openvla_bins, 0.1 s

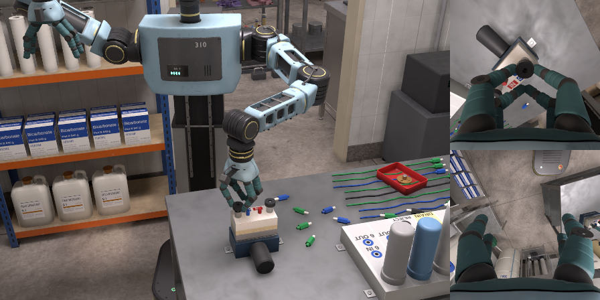R -449 -259 1299, 2 86 50, 100 0 -4, 112, tips 19 -66 131, 19 66 131, -19 66 131, -19 -66 131. L 43 133 1285, 2 86 50, -84 -26 48, 20, tips 19 18 130, 19 -18 131, -19 -6 127, -19 6 127. Base. Camera 908, -2 -86 -50

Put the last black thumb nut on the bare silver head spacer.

128 128 128 128 128 128 255 128 128 128 128 128 128 128 128 128 128 128 128 129 129 126 129 166 150 13 128 128 128 128 128 128 128 128 128 128 128 128 128 128 128
